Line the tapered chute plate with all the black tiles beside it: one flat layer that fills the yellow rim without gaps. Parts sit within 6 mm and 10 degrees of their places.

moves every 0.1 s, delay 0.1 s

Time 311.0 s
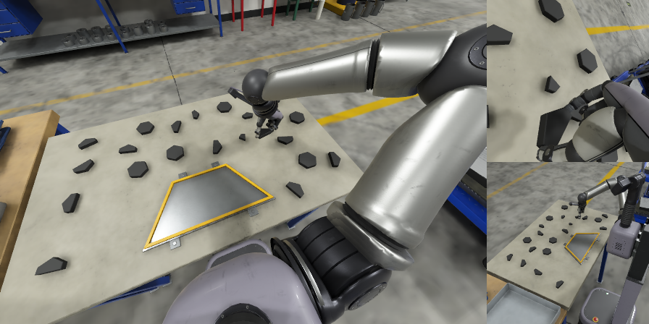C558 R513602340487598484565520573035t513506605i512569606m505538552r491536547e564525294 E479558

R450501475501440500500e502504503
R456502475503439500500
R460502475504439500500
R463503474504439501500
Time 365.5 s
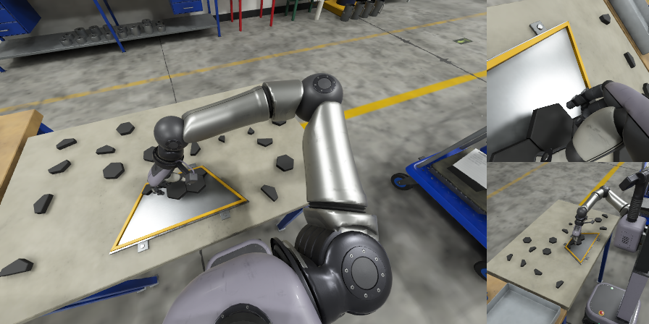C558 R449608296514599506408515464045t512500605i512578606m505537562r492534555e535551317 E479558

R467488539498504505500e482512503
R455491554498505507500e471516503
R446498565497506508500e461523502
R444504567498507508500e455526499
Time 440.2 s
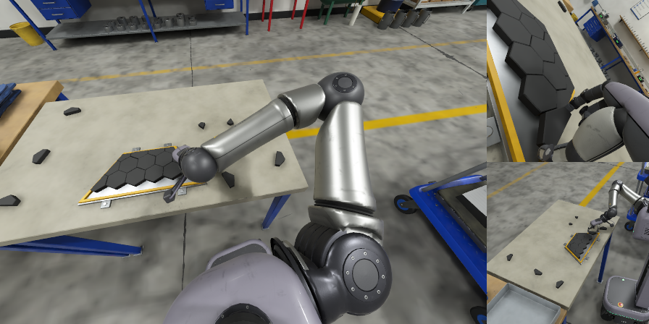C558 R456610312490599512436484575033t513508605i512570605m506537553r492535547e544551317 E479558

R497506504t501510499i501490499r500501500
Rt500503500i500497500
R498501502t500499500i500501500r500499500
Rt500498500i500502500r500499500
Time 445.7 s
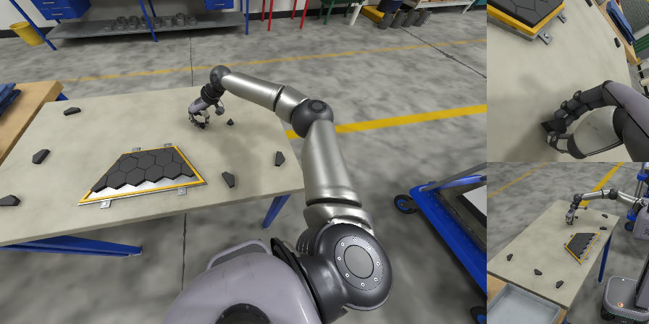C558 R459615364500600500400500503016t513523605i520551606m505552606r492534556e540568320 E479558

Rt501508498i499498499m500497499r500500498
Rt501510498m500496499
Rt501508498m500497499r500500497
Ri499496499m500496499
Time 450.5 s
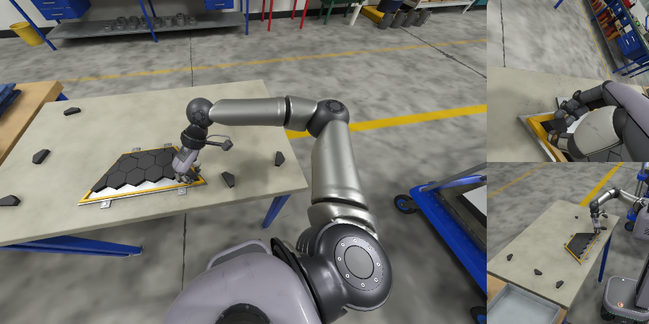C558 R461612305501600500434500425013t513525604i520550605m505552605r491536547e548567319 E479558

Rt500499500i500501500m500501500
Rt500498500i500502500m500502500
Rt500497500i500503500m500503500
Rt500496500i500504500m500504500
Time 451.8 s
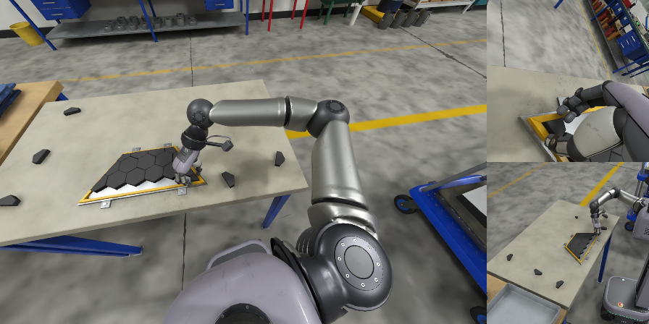C558 R461612305501600500434500425026t512520604i520559605m506558605r492534555e548567319 E479558

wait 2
R500492499t500498500i500502500m500502500
R500485501
R504482510500503500500
R509484523500505500500
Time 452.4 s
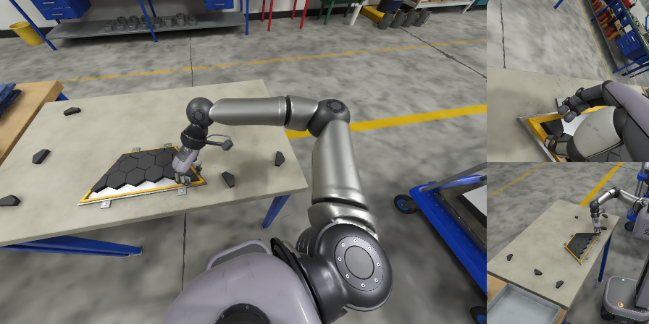C558 R462610305501600500434500425029t512519604i520560605m506560605r492534555e548566319 E479558

R517487543500510500500e518501496
R524489560500513500500
R529492572500516500500
R532495577500517500500
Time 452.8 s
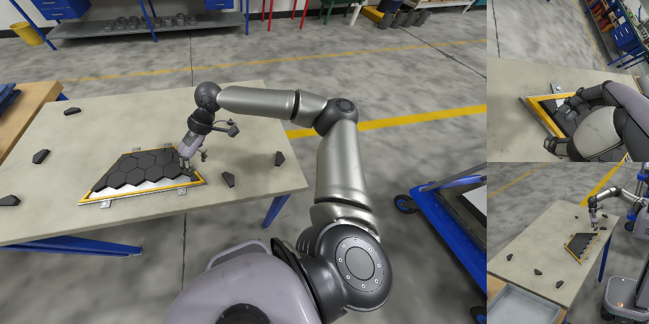C558 R467605319500600500426500432029t512518604i520561605m506560605r492534555e554566318 E479558

R533499579500518500500
R533502579501518500500
R533505579501518500500e496507502
R532508577501517500500
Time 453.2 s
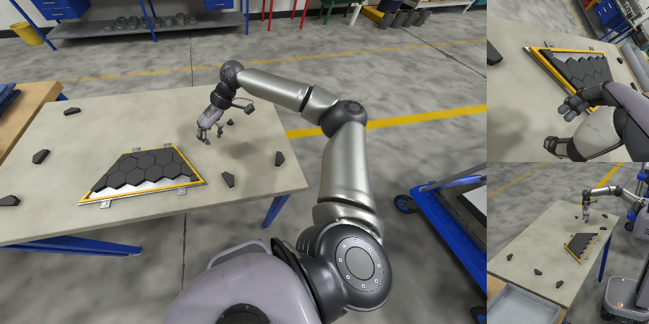C558 R477605344500600499415499448030t512518604i520561605m506560605r492534555e555566317 E479558

R528509568501515499500
R522508555501512499500
R514505535501508499500
hold
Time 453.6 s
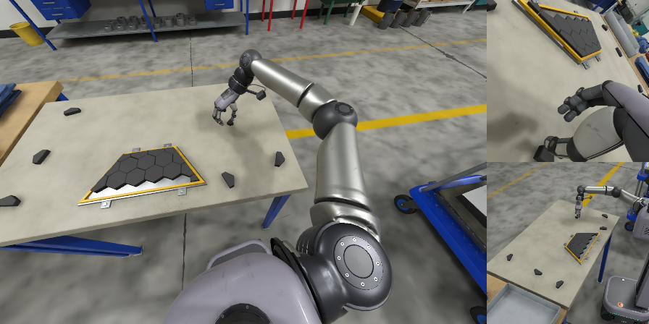C558 R486608365500600499407500462030t512518604i520561605m506560605r492534555e550568318 E479558

hold
hold
hold
hold
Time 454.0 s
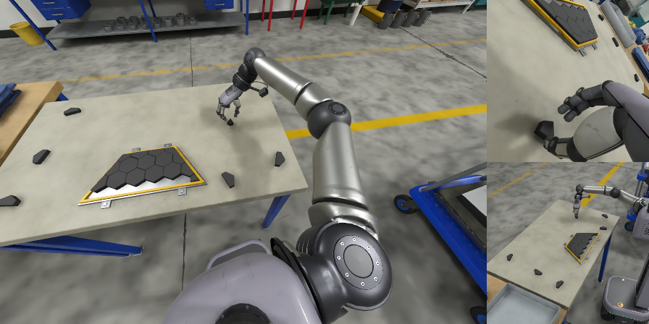C558 R487609368500600500407500464030t512518604i520561605m506560605r492534555e549568319 E479558

R499509500
R498517500t500504500i500497500m500495500
R498520500t500505500i500496500
R498516500t500505500m500495500
R499509499t500504500i500496500m500494500
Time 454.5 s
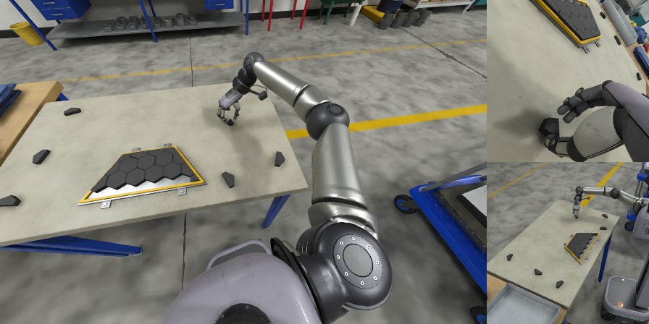C558 R487613369500600500407500464023t512522604i520558605m506556605r492534555e549570319 E479558

Rt500504500i500496500m500494500
Ri500496500m500494500
Rt500499500i500496500m500499499
Rt500503499i500499500m500498499
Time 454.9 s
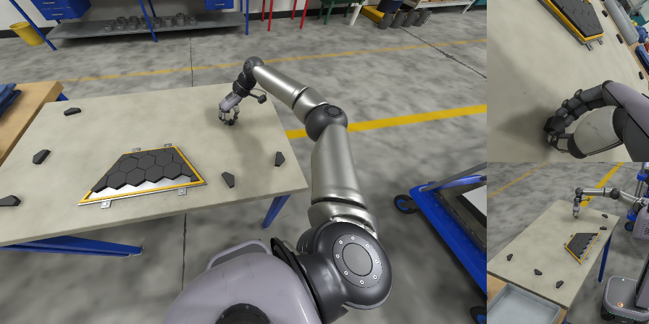C558 R487615369500600500407500464016t512524605i520554605m506551606r492534555e549571319 E479558

Rt501508498i500498499m499497498r500500498
Rt501511497m499496498
Rt501508498m500497499r500500497
Ri499496499m500497499
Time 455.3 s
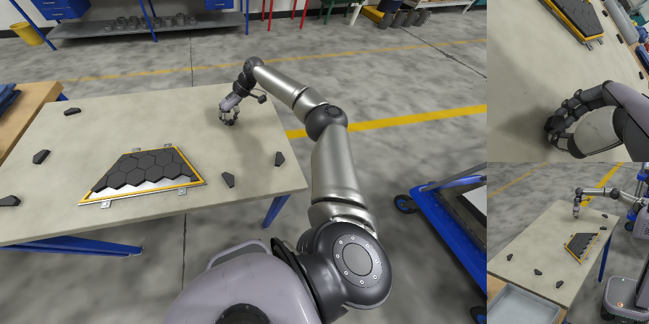C558 R487615369500600500407500464014t513526604i520555605m505550605r492534553e549571319 E479558

Rr500500498
Rr500500498
Rr500500498
hold
Rr500500498
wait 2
Rt500506498r500501499
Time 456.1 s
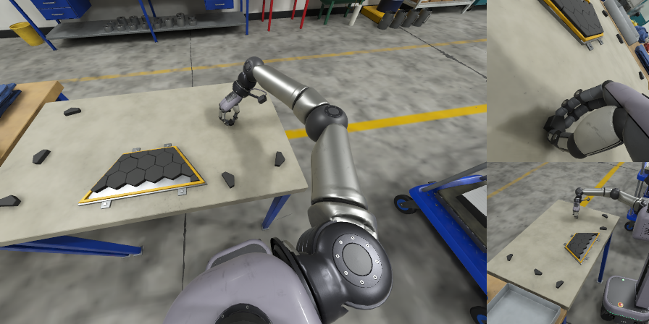C558 R487615369500600500407500464014t513526604i520554605m505550605r492534549e549571319 E479558

hold
hold
Rr500501499
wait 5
R500499498
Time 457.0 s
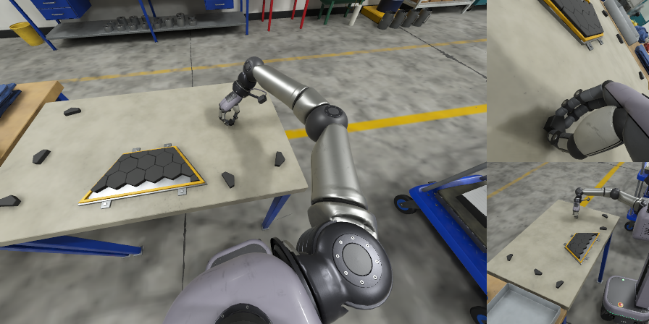C558 R487615369500600500407500464014t513526604i520554605m505550605r492536548e549571319 E479558

hold
hold
hold
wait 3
R500491499
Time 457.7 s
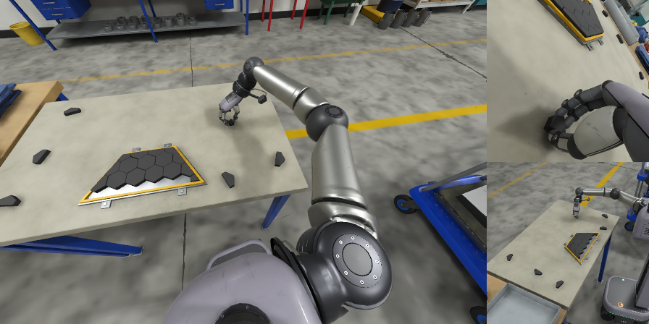C558 R487615368500600500407500464014t513526604i520554605m505550605r492536548e549571319 E479558

R500482499500500501500
R499473499
R499469499
R499475499
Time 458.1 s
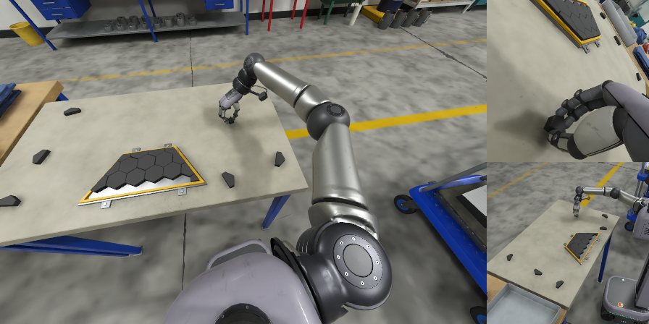C558 R487610368500600500407500464014t513526604i520554605m505550605r492536548e549568319 E479558

hold
Rt499506499i499495499m500498500
hold
hold
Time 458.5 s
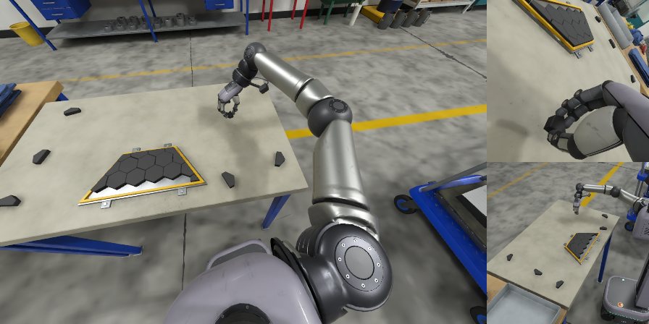C558 R487605369499600500407499464014t512525604i520554605m505550605r492536548e549567319 E479558

hold
B501500501
B506503508
B515509520
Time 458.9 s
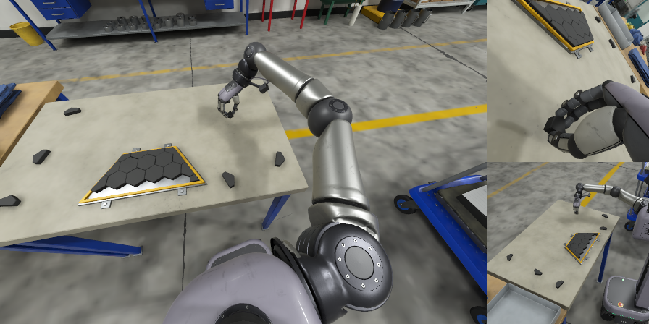C558 R487605369499600500407499464014t511525604i520554605m505550606r492536548e547567320 E479558

B525517535
B535523548
B543528559
B548532568
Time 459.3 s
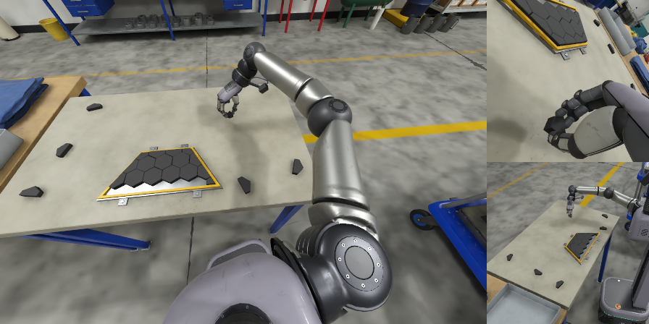C558 R486605369499600500407499464014t511525604i520554605m505550606r492536548e543567322 E479558

B551535573
Rt501507499 B552535574
B550534571
R501498498 B547532566
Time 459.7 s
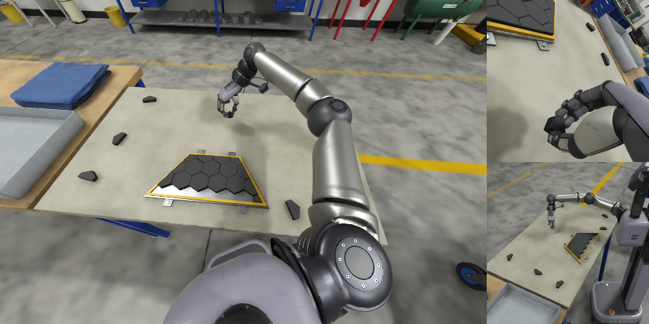C558 R487605368500600500407500464014t512525604i520554605m505550606r492536548e544566321 E479558

B541528558
B533522547
B524515534
B514508520
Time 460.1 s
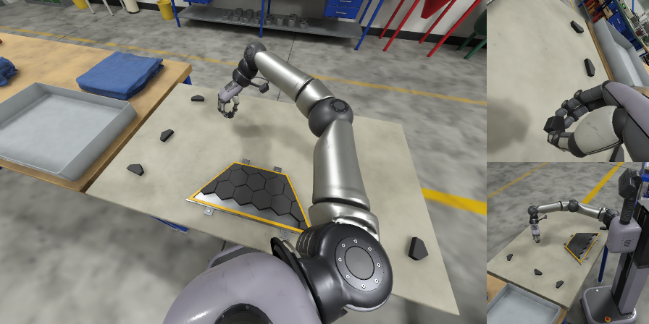C558 R487605368500600500407500464014t512526605i520554605m505550606r492536548e548566319 E479558

hold
hold
hold
hold
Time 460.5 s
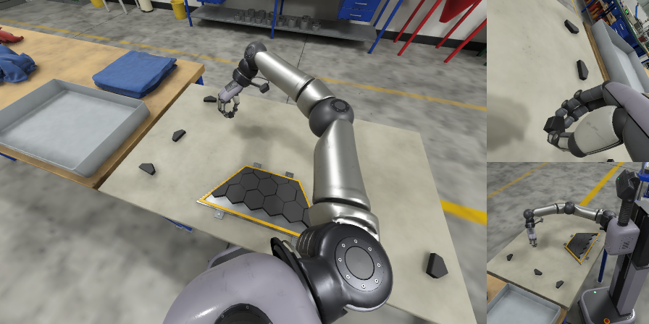C558 R487605368499600500407499464014t512526605i520554605m505550606r492536548e549566319 E479558

hold
Rt502507498
hold
hold
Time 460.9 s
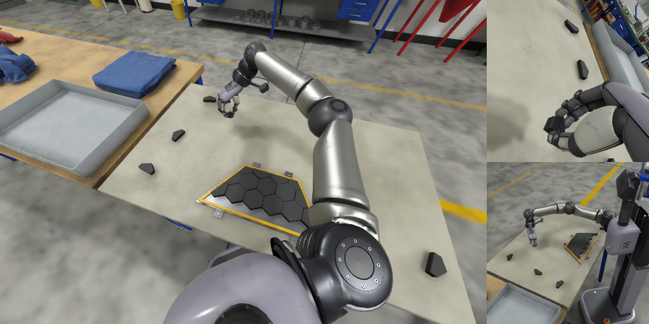C558 R487605368499600500407499464014t512526605i520554605m505550606r492536548e549566319 E479558

R499499499
hold
hold
hold
R498498487500493500500
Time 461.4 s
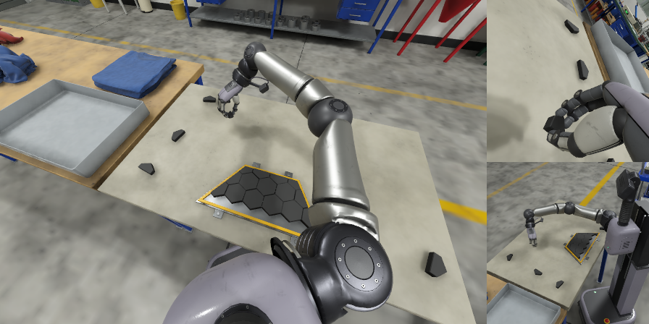C558 R487605369499600500407499464014t513526605i520554605m505550606r492536548e549566319 E479558

R495497473500484500500
R492495452500470500500
R489494434500458500500
R487494422500450500500e504500499
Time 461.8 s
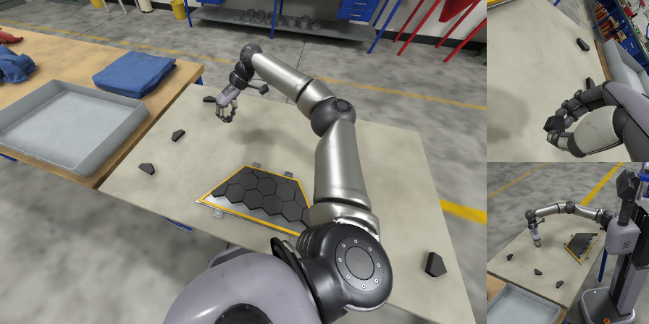C558 R485604357499600500419500442014t513526605i520554605m505550606r492536548e551566318 E479558

R486495416500447500500t500508497i499495498e498500501
R485498415500446499500t500509497i499494498m500497498e492501502
R486500414500445499500t500510497m500496498e486500503
R486503414500445499500r500500499e480501504
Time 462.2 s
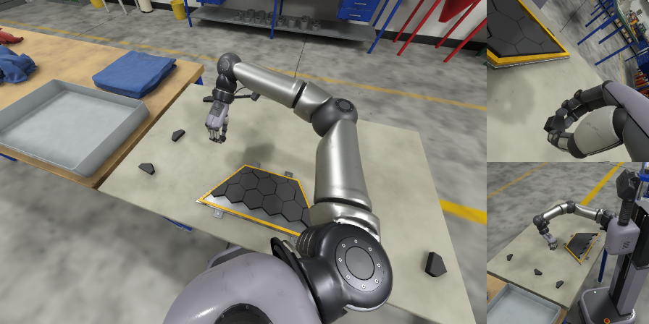C558 R480604331500600501464501407013t512526604i520554605m505550605r492536548e550566318 E479558

R486505414499445500500e472503505
R486507414499445500500
R486508416499446499500
R488508426500453499500
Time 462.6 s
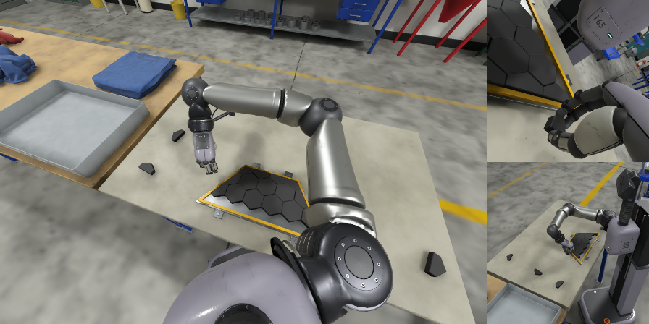C558 R476606304500600501523501403013t512526604i520554605m505550605r492536547e540567320 E479558

R491507440500462500500e461491499
R494505461499475500500e473490498
hold
R499501491
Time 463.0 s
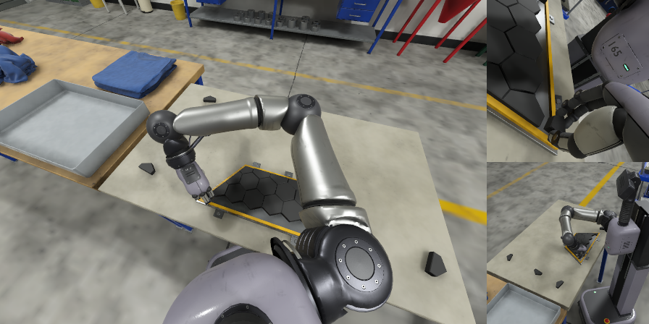C558 R474607289500600500554500416013t512526604i520554605m505550605r492536547e530564320 E479558

Rt501506498i499495498m500498499
hold
hold
R501502500500501500500i499496499
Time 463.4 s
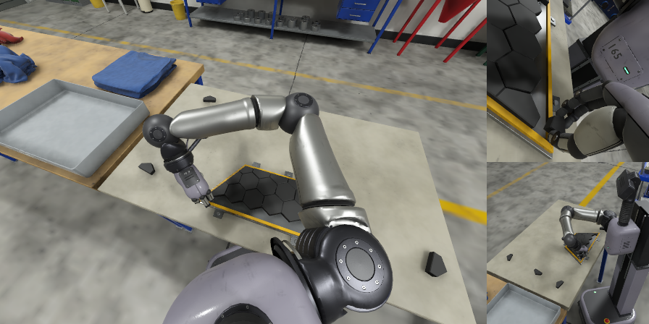C558 R474607289500600500555500417014t512525604i519553605m505550605r492536547e530563320 E479558

R503504501
R503507501
R502508501501501500500
R501507500
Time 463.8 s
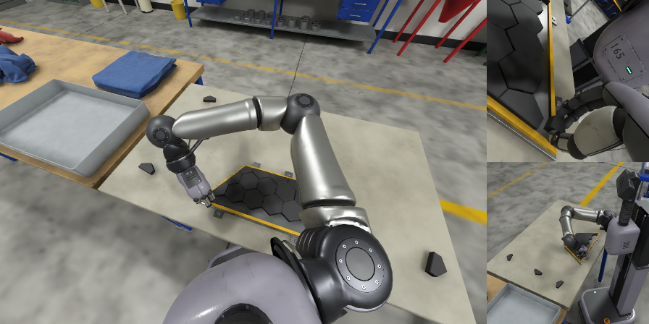C558 R474609289500600500555500416014t512525604i519554605m505550605r492536547e531564320 E479558

R501505500
R500505500
R500506500t500505499i500496499m500499500
Rt500502500i500499500
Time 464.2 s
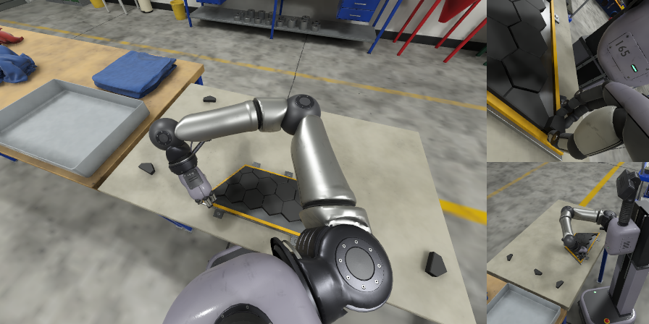C558 R475611289500600500554500416014t512525604i519554605m505550605r492536547e531565320 E479558

R499503499t500499500i500501500m500501500
Rt500498500i500502500m500502500
Rt500497500i500504500m500504500
R500500499t500497500
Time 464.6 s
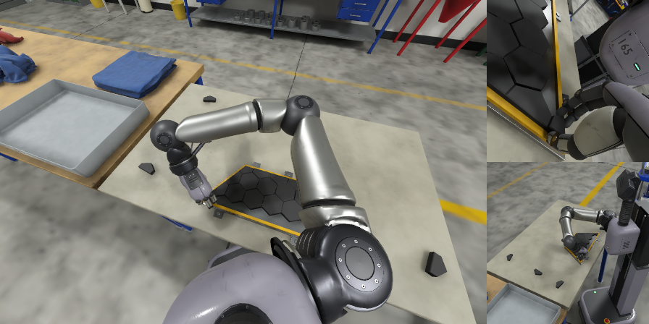C558 R475612289500600501554500416018t512523604i520556605m505552605r492536547e531565320 E479558

Rt500498500m500503500
Ri500499500m500502500
Rm500502500
hold
R500499499t500498500i500501500m500504500r500500501
R500494499t500497500i500503500m500506500r500499504
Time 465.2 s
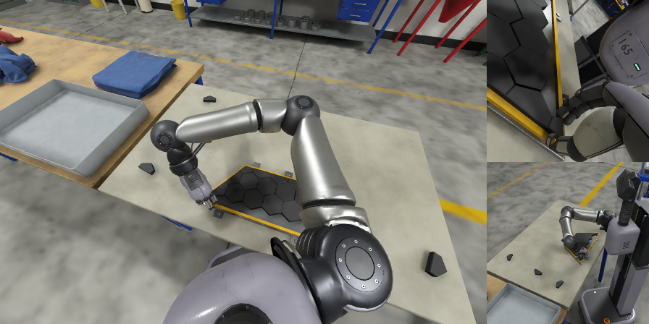C558 R475612289500600500554500416023t512521604i520557605m505556605r492536547e531565320 E479558

R500488499m500505500r500498506
R499483500r500498506
R499481500i500501500r500499505
R499486499
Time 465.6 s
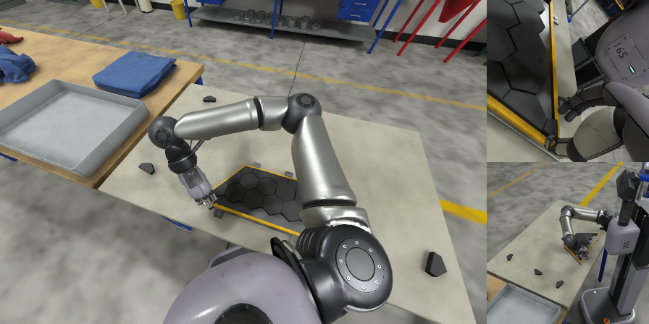C558 R475608289500600501554500416029t512519604i520560605m505561605r492534554e531563320 E479558

hold
hold
hold
hold
hold
